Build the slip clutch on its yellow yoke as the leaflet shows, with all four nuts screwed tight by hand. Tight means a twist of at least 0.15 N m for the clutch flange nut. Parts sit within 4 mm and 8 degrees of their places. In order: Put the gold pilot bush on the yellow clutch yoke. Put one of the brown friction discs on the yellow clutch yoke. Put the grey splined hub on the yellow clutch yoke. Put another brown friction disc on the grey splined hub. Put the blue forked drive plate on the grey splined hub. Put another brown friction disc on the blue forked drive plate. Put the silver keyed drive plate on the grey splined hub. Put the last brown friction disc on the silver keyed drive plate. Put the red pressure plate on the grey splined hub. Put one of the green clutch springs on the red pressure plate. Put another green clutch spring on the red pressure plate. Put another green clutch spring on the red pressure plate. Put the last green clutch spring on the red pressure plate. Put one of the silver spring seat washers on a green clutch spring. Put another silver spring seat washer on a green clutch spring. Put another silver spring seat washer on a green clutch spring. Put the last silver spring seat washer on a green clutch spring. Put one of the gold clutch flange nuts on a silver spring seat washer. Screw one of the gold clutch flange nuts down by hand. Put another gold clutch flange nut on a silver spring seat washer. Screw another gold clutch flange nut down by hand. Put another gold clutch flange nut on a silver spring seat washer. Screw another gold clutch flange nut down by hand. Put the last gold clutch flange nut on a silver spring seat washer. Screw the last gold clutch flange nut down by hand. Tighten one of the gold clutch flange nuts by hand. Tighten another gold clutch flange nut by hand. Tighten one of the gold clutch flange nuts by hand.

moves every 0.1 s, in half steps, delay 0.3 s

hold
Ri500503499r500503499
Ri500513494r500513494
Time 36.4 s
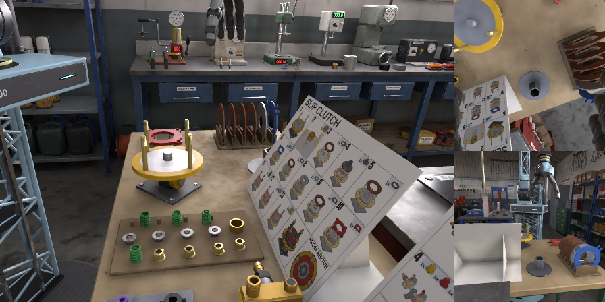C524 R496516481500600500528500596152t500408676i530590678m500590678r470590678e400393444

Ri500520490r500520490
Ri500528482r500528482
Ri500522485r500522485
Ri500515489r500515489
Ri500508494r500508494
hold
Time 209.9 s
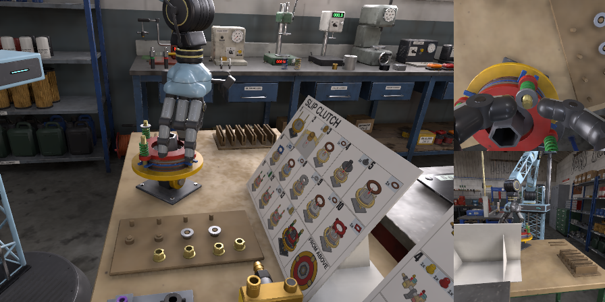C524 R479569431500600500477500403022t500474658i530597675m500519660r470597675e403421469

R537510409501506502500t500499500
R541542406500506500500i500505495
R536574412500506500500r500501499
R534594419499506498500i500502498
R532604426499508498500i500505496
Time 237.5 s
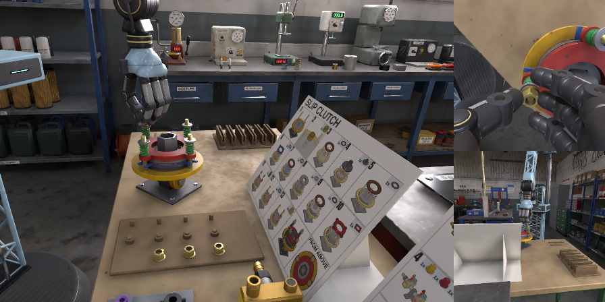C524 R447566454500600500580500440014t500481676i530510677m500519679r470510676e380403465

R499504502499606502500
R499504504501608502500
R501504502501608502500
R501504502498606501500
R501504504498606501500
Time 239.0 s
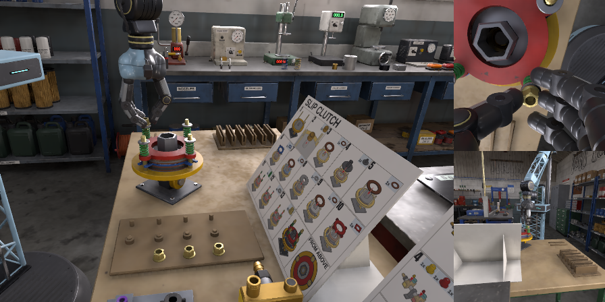C524 R447567454499600500405500469014t500481676i530510677m500519679r470509676e382411495

R500500500
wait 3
Rm500489496
R501502502500494500500t500503499m500495498
R502504506500486500500t500499500m500499500
R499504504500482500500i500501500m500501500r500501500
R497502503500476500500
R498500499501448498500t500498500i500502500m500500499r500502500
R498500499501416498500t500498500i500503500m500501500r500503500
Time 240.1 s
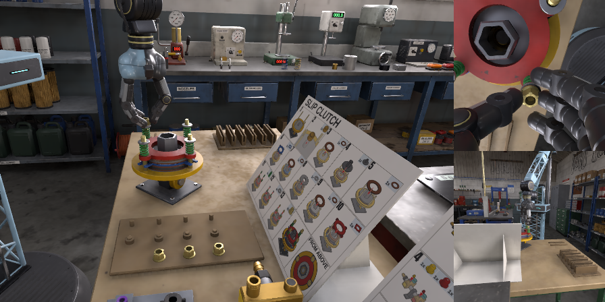C524 R447567454499600500406500465015t500481676i530510677m500519679r470509676e382411494

R497498497502400499500t500494500i500507501m500505500r500507501
R498498499500396500500t500490499i500513501m500508499r500513501
R499498498501394498500i500512501m500506499r500512501
R499500498502392499500t500496500m500502499r500509501
R499500498502394499500t500501500m500499500
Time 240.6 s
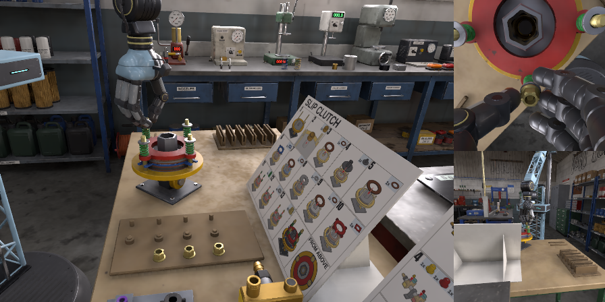C524 R447567454500600500439500421021t500477676i530513677m500522679r470513676e381408485

R500500500502394499500i500502500
R499498498501394498500
R499498498501394498500
R499500498500394500500
R500500500500394500500
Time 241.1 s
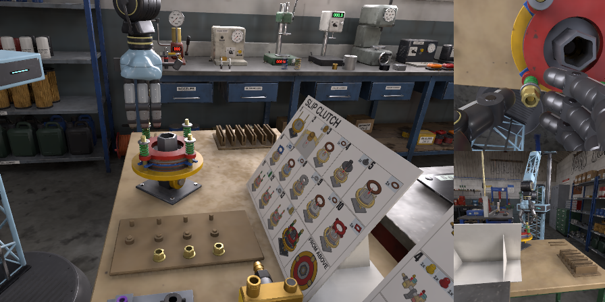C524 R447567454499600500530501405031t500471676i530525678m500526678r470525678e381404472

R501498498502394499500r500501500
R501498498502394499500
R501500498502394499500
R501500502500394500500
R500500500500394500500
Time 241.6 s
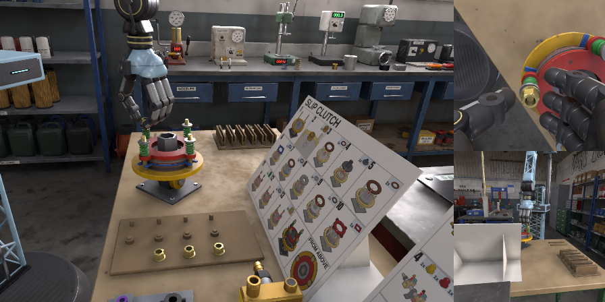C524 R447567454500600500596500471030t500472676i530525678m500526678r470525678e381403460

R502500499502394499500
R501500498502394499500
R502500499502396499500
R500498500500396500500
R500500500500394500500e500504465
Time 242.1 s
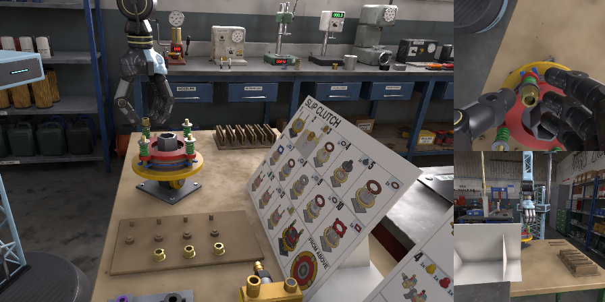C524 R447567454500600500578500562030t500472676i530525678m500526678r470526678e381403449

R500500500502394499500
R501500502502394499500
R500500500502394499500
R500500500500394500500
R500500500499394498500
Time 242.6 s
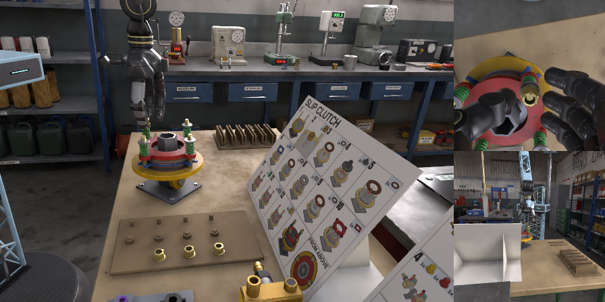C524 R447567454499600500494500600030t500472676i530525678m500526678r470526678e381404438

R500500500501394498500
R498500501502394499500
R498500501500394500500
R498500501500394500500
R500500500500396500500
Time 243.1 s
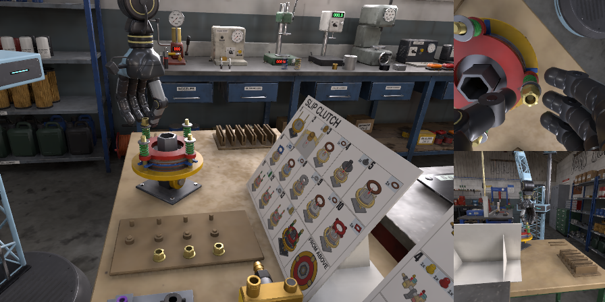C524 R447567454500600500415500552030t500472676i530525678m500526678r470526678e381407426

R499500498502426499500
R500500500500466500500
R498500501500492500500
R501500502
hold
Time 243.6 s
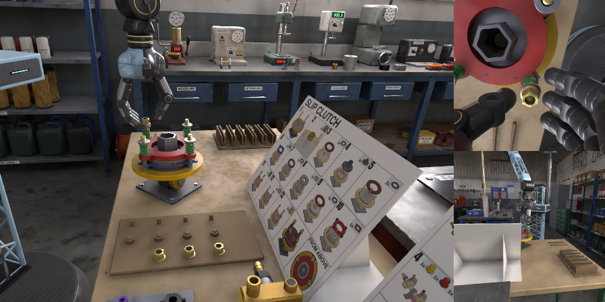C524 R447567454500600500406500467030t500472676i530525678m500526678r470526678e382411412

Rm500499500
R500500500500496500500t500504500i500497500m500495500r500496500
R500500500500490500500t500507500i500493500m500492500r500493500
R500500500500494500500t500510500i500490500m500489500r500490500e503508482
R502500501500506500500t500505500i500495500m500494500r500495500e503510482
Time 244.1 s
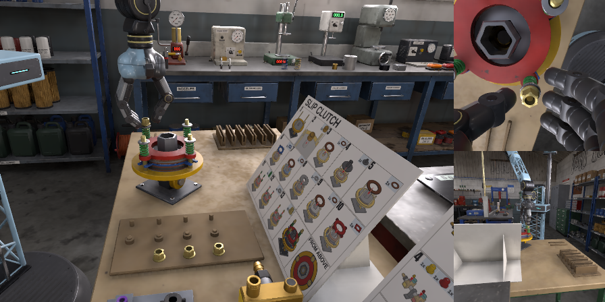C524 R447567454500600500407500464030t500472676i530525678m500526678r470526678e382412412

R504500499500540500500t500505500i500496500m500499499r500495500e502498506
R504502499500578500500t500501500i500501500m500496499r500500499
R502500499500600500500t500509496i500496498m500491497r500496498
R502500499500606500500t500516493i500492497m500486496r500493497
R501500498500608500500t500518491i500491496m500484494r500492497
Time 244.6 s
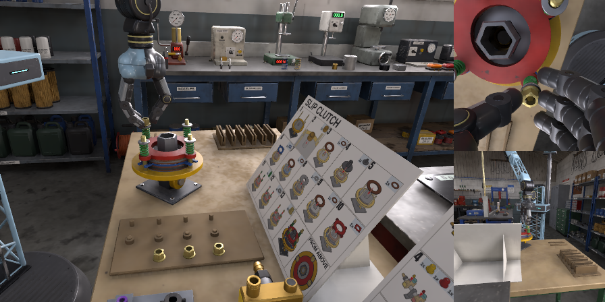C524 R447567454500600500404500470016t500480676i530517678m500520679r470517678e382413410

R501500498500606500500t500518492i500493498m500483494r500493498
R499498498498606501500t500516493i500496499
R500498500498606501500t500515494m500482494
R500500500498606501500t500514494
R500498500500606500500t500513495i500500501
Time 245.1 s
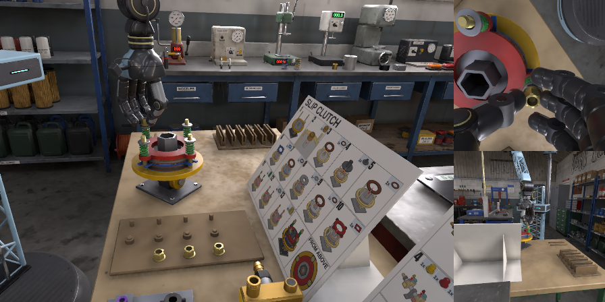C524 R448567454500600501420499559013t500484674i530509674m500521679r470509675e382408423

R500500500500606500500t500511496i500501501m500484495r500501501
R500500500498606501500t500510496i500502501r500502501
R500500500498606501500m500485495
R500500500498606501500t500509497i500502501r500502501
R500500500498606501500t500509497
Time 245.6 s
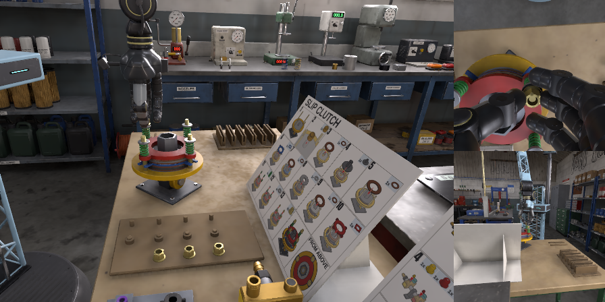C524 R447567453499600501503499600013t500484675i530508675m500521679r470507674e381404435

R500500500498606501500t500508497
R500500500498606501500r500501501
R500502500498606501500t500508497i500502501m500487496
R500502500498606501500t500507497i500502500r500501500
R498502501498608501500r500501500
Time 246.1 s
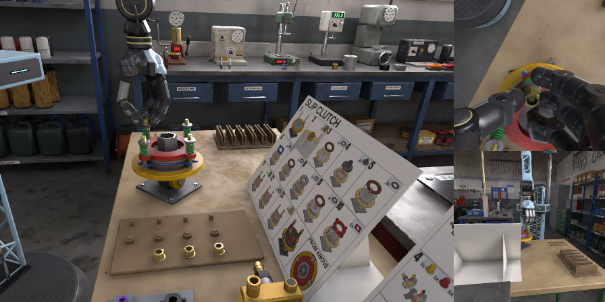C524 R446567454500600501583500555014t500483675i530510676m500520679r470510676e381403447

R498502501500608500500t500507497i500501500m500488496
R498502501500606500500t500508497m500487496
R498502501499606502500t500509497i500499500
R498502501499606502500r500499500
R498502501499606502500t500510497m500486496
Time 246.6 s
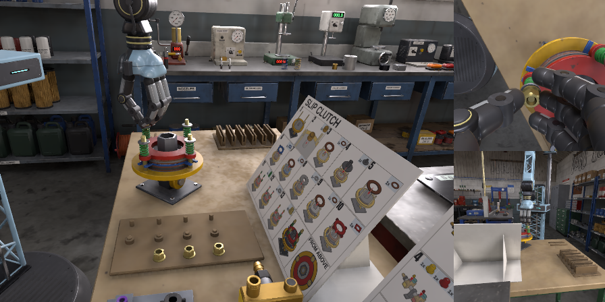C524 R446567454500600501593500463014t500482675i530511676m500520679r470511676e381402458

R498502501498606501500
R498502501498606501500e502510556
R498502501501606502500t500508497m500488496
R500504500501606502500t500507497i500501500r500501500
R498504501499606502500t500506497m500489496
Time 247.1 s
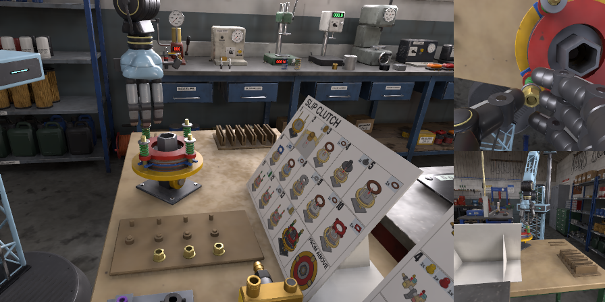C524 R447567455500600500523500403014t500483676i530511676m500520679r470510676e381404470

R498504501499606502500t500505498i500502501r500502501
R498504501498606501500m500488496
R500502500498604501500t500507497i500499500m500487496r500501500
R499502502500574500500t500508497i500499500r500499500
R499504502501534502500
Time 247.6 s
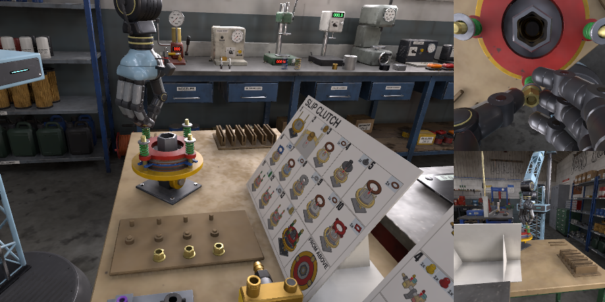C524 R447567454500600500433500426014t500483676i530511676m500520679r470511676e382407483

hold
R499502502
R500500500500500500500
hold
hold
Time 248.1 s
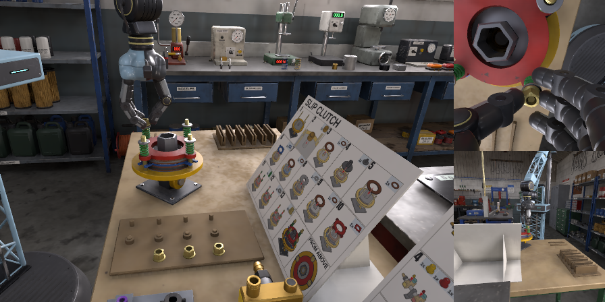C524 R448567454500600500404500470014t500483675i530511677m500520679r470511677e382410491

hold
hold
R500500500500500500500
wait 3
R499502502500492500500t500505499m500492498
R499502502500484500500t500501500m500499500
R497502503500480500500t500499500i500501500m500501500r500501500
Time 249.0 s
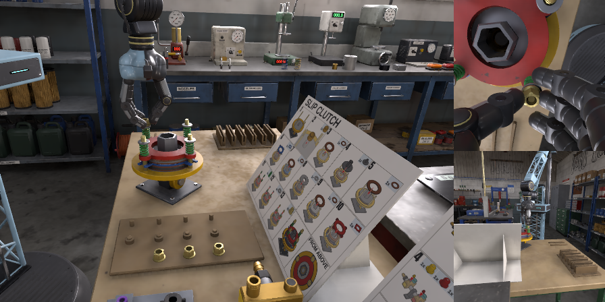C524 R448567454500600500404500471014t500483675i530511677m500520679r470511677e382410491

R496502501502474499500
R496502499502446499500t500499500i500502500m500501500r500502500
R495500497501414498500t500499500i500502500m500501500r500502500
R497498497499396498500t500496499i500505500m500505499r500505500
R498498499500394500500t500492499i500510501m500506499r500511501
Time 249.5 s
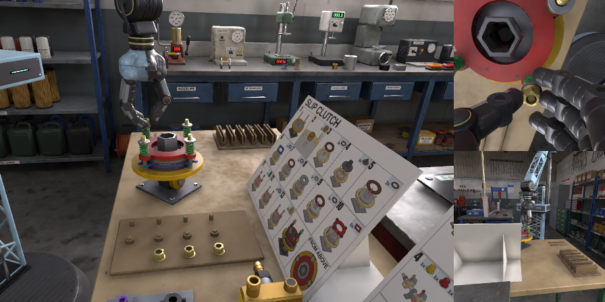C524 R447567455500600500409500457017t500481676i530512677m500521680r470511677e382409489

R498500499500394500500t500491499i500511501r500511501
R499500498502394499500t500494500m500501499r500509501
R499498498502394499500t500498500
R501498498502394499500i500502500
R499498498502394499500r500501500
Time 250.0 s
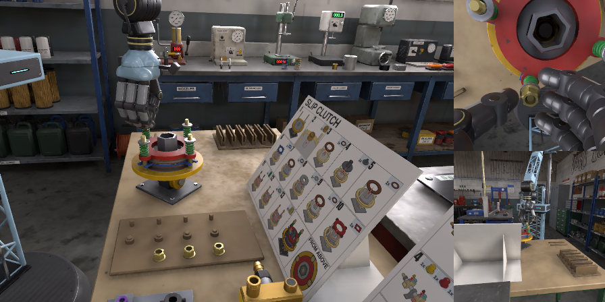C524 R447568454500600500474500403029t500474675i530520677m500527679r470521677e382405477

R499500498502394499500
R499500498502394499500
R501500498502394499500
R501498498500394500500
R502498499500394500500
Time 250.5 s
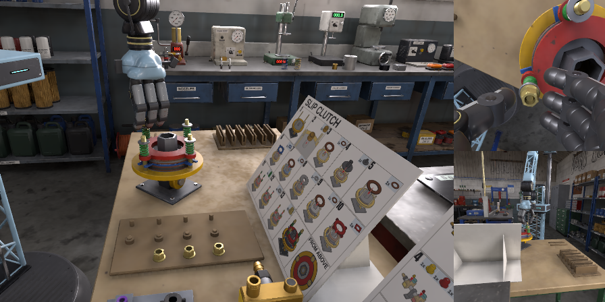C524 R447567454500600500565500424031t500471676i530525678m500526678r470525678e381403464

R500500500502394499500
R502500499502394499500
R501500498502394499500
R502500499502394499500
R500500500500394500500
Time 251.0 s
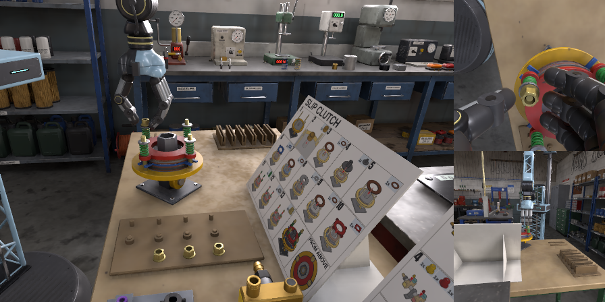C524 R447567454500600500600500510031t500471676i530525678m500526678r470525678e382403453

R500500500500394500500
R501500502502394499500
R500500500502394499500
R500500500500394500500
R500498500500394500500
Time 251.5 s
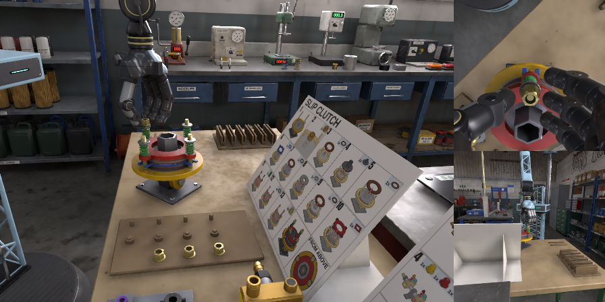C524 R447567454500600500548500587031t500471676i530525678m500526678r470525678e382403442

R501500502502394499500
R500500500502394499500
R500500500500394500500
R500500500500394500500
R498500501500396500500
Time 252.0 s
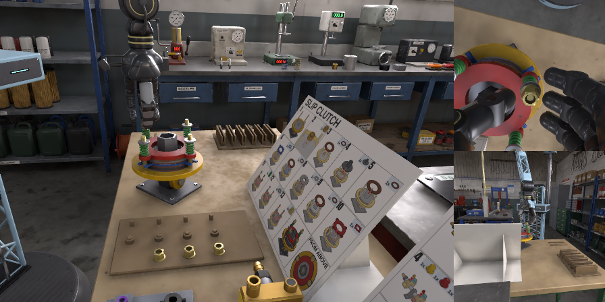C524 R447567454500600500456500590031t500471676i530525678m500526678r470525678e382406429

R499500498502396499500
R498500501502396499500
R500500500500398500500
R500500500500428500500
R500500500500468500500
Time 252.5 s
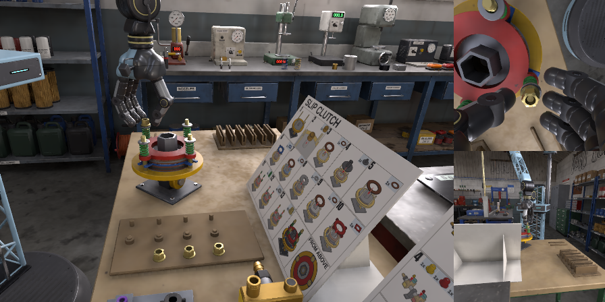C524 R447567454500600500401500515031t500471676i530525678m500526678r470525678e382410415

hold
hold
R500500500502494499500t500502500i500499500m500498500r500498500
R500500500502488499500t500505500i500495500m500494500r500494500
R501500502500496500500t500508500i500492500m500491500r500491500
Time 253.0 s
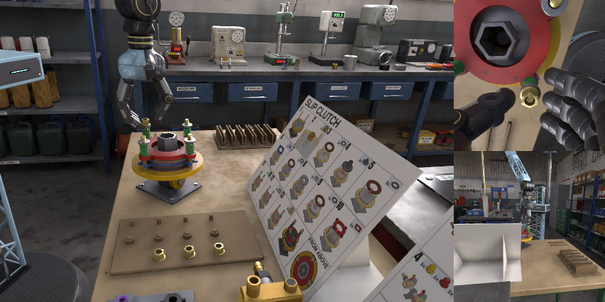C524 R447567454500600500407500464031t500472676i530525678m500526678r470525678e383414407

R501500504500516500500t500511500i500490500m500490500r500494500
R501500502500552500500t500504500i500496500m500495500r500495500
R502500499500586500500t500504500i500496500m500500499r500496500
R502500499500602500500i500500499m500496499r500499500
R502500499500606500500t500510496i500496498m500492497r500496498
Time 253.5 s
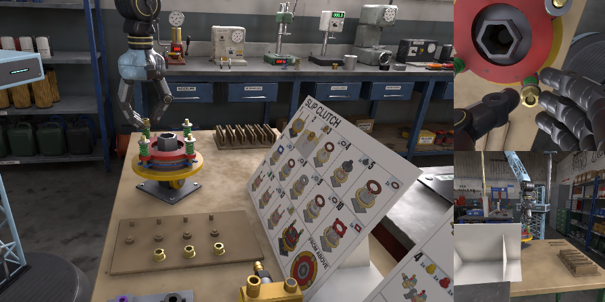C524 R447568455500600500407500464018t500478676i530518678m500520679r470518678e383414407

R501500498500606500500t500517493i500492497m500486496r500493497
R501500498500606500500t500519491i500492497m500485495r500492496
R499500498500604500500t500517493i500493498m500484495
R498498499498604501500t500515493r500496499
R498498501498606501500t500513494i500499500r500499500
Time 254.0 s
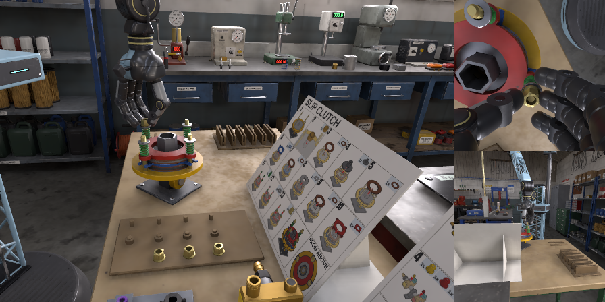C524 R447568454500600501412500548015t500482675i530513676m500521679r470513677e382409420

R498500501500608500500t500512495m500484495r500500501
R498500501500610500500i500501501r500501501
R498500501500610500500t500511496i500502501m500485495
R496500501499610502500t500510496r500501500
R496500501499610502500m500486496
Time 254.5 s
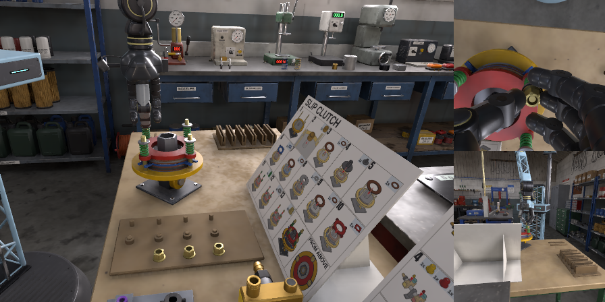C524 R447568453500600501489499599014t500484675i530507674m500521679r470507674e382405433

R498500501498610501500t500510496r500501501e498494557
R499500502500612500500i500501501
R499500502500612500500
R499500502501610502500t500509497
R499500502499610502500m500487496r500501500
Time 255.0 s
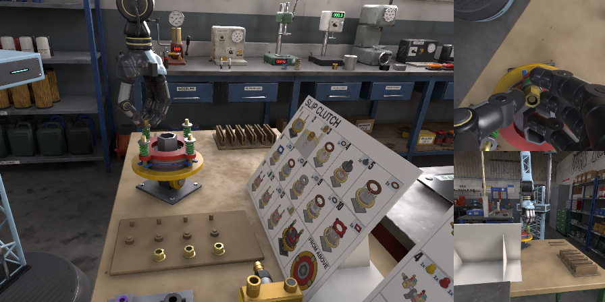C524 R446568453500600500578500563014t500483675i530508675m500521679r470508675e381403445

R499502502499610502500t500508497
R499502502498610501500i500501500m500488496
R499502502500608500500t500507497r500501500
R499502502500608500500
R499502502501606502500
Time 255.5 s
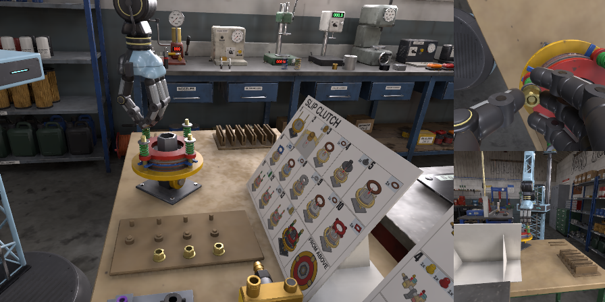C524 R446568454500600501595500468014t500483675i530509676m500521679r470510676e381402457

R499502502499606502500
R501502502499606502500
R501502502501604502500t500508497m500487496
R499502502501604502500e502512554
R499502502500606500500t500509497i500499500r500499500
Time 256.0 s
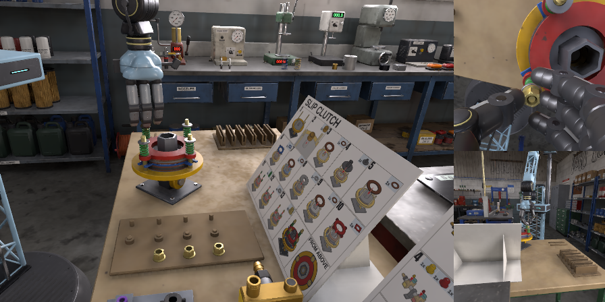C524 R447568455500600500527500404014t500483675i530510676m500521679r470511676e381404469

R501502502498606501500
R500502500499606502500t500508497
R500502500501604502500
R498502501501578502500t500507497i500501500r500501500
R498502501500538500500m500488496
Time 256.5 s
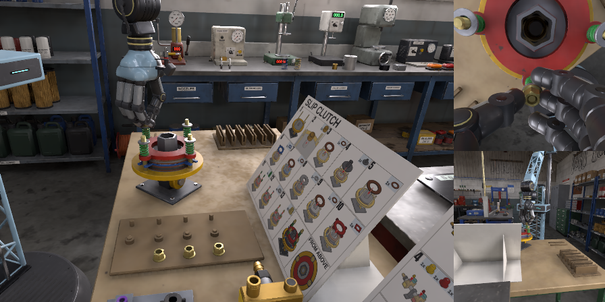C524 R447568455501600500437501422014t500483675i530510676m500521679r470510676e382407483

hold
hold
R499502502500492500500t500505498m500491497
R499500502500486500500t500502499m500498499
R499500502501494502500t500499500m500501500
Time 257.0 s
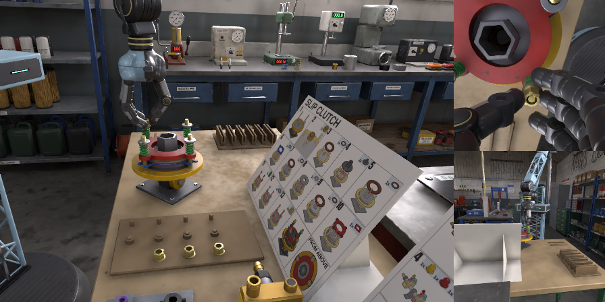C524 R448568454501600500405501467014t500483675i530510676m500521679r470511676e382409490

R499500502501504502500i500501500r500501500
R498500501500500500500t500499500m500501500
R498496501500492500500t500499500i500502500r500502500
R499486498500492500500t500496500i500504500m500503500r500504500
R503474495500494500500t500492500i500510501m500505499r500510501
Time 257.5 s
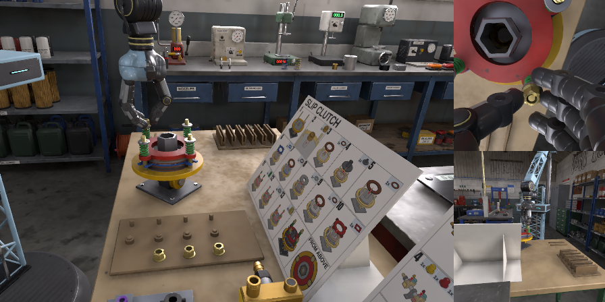C524 R447568455500600501406500465017t500482676i530510676m500522679r470511676e382410490

R511462482500486500500t500489500i500514501m500508499r500514501
R523458464500474500500t500488500i500516501m500509499r500516501
R542470437500460500500t500488500i500515501m500510499r500515501
R554484417500448500500t500488500i500514501m500511500r500514501
R564494406500442500500t500489500i500512501m500509500r500511501
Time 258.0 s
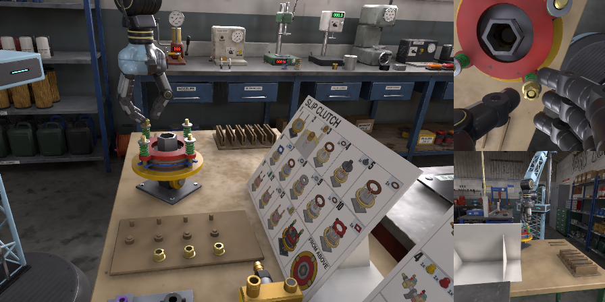C524 R448563453500600500409500458028t500475676i530519677m500527679r470520677e379407488

R564498401501440498500m500505500
R566500401501438498500i500504500
R568500398501438498500
R568508398499436498500
R566518399499434498500
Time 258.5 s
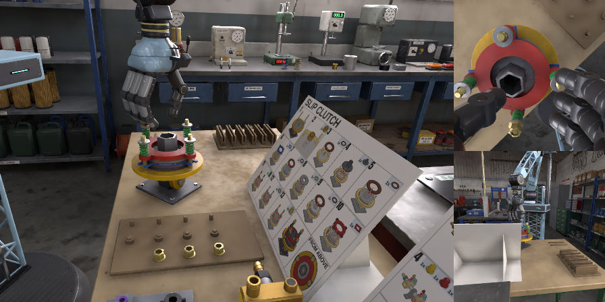C524 R462558433500600500437500422057t500460676i530539678m500540678r470538678e388409474

R563536404499434498500
R560556409501434498500
R558572414501434498500
R556580416501434498500
R553582419499434496500
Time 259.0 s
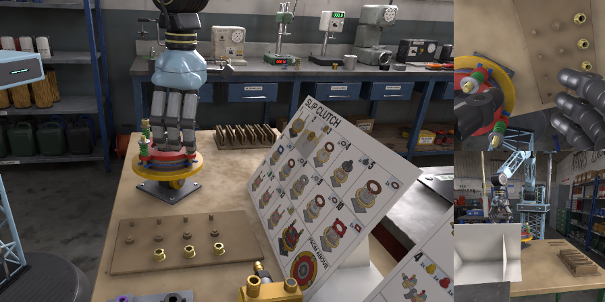C524 R479562407499600500491500400059t500458676i530540678m500540678r470540678e403419453

R552584424499436496500
R544580437501446496500
R534578452501460498500
R519564473499476496500
R508544491
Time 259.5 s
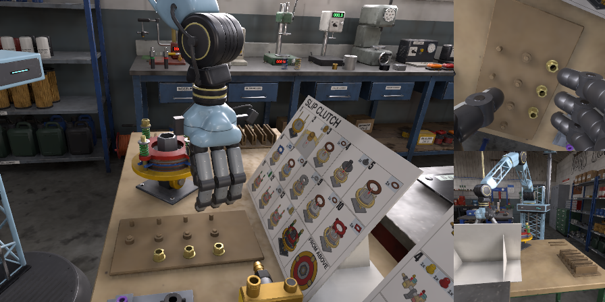C524 R493582385499600500549501413059t500458676i530540678m500540678r470540678e417439431

R502522501
R498510501
R500502500500500500500
hold
hold
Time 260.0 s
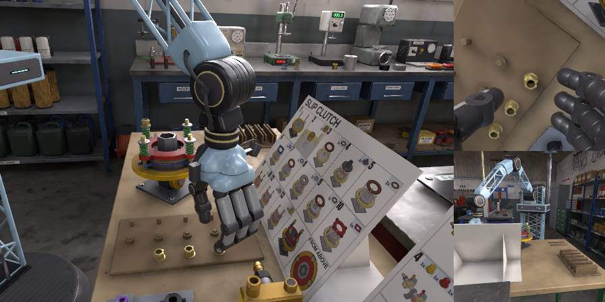C524 R498596378500600500565500424059t500458676i530540678m500540678r470540678e422451422

R498502501r500499500
R500508500t500504500i500496500m500496500r500496500
R502516499t500507500i500493500m500493500r500492500
R502528499500502500500t500510500i500490500m500490500r500490500
R502536499t500512500i500488500m500488500r500488500
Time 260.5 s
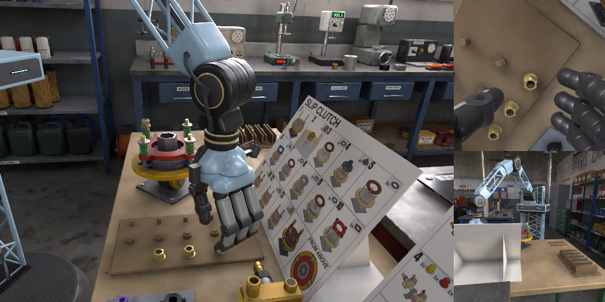C524 R498597378500600500566500424059t500458676i530540678m500540678r470540678e422451422

R502538499t500512500i500488500m500488500r500488500
R502532499t500512500i500488500m500488500r500488500
R500524500t500512500i500488500m500488500r500488500
R501516502t500511500i500495500m500494500r500494500
Rt500505500i500495500m500495500r500495500
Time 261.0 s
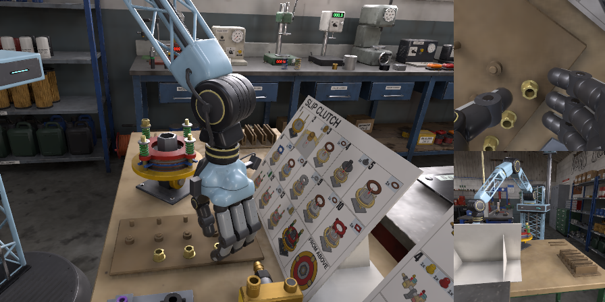C524 R498604378500600500565500424034t500470676i530527678m500528678r470526678e424456421

Rt500503499i500498499m500498499r500498499
R500504500t500509496i500494498m500492498r500494498
Rt500516492i500491496m500489495r500491496
R498502501t500516493m500489496
R498492501t500515494i500494498m500487496r500494498
